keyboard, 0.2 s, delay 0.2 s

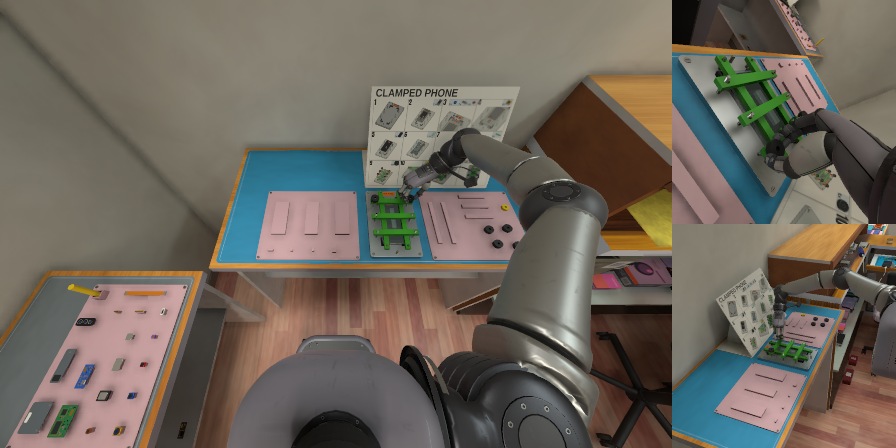R 228 547 423, 0 100 0, -98 0 -21, 18, tips 13 23 104, 20 53 105, 5 54 105, -8 34 50. Base. Head 0 59. Camera 603, 0 86 51, 100 0 0

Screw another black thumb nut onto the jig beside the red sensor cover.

> a1 e23 x14
